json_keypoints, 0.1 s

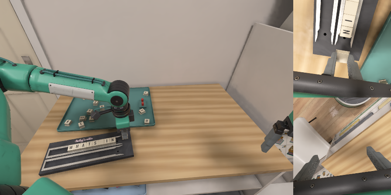R 454 -212 231, 0 0 -100, 0 100 0, 110. L 443 286 66, 0 0 -100, 79 61 0, 25. Base. Head 25 38. Camera 133 37 555, 72 33 -61, 42 -91 0
{"right": {"points": [454.4, -211.5, 350.6, 454.1, -276.5, 230.6, 454.1, -146.5, 230.6]}, "left": {"points": [443.3, 285.6, 186.0, 461.2, 299.5, 66.0, 425.8, 272.1, 65.9]}, "base": [0.0, 0.0, 0.000], "head": [0.435, 0.655]}

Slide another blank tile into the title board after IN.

{"right": {"points": [454.2, -211.9, 350.5, 454.0, -276.8, 230.5, 454.1, -146.8, 230.5]}, "left": {"points": [443.3, 285.3, 178.2, 451.4, 291.7, 58.2, 435.6, 279.5, 58.1]}, "head": [0.433, 0.655]}
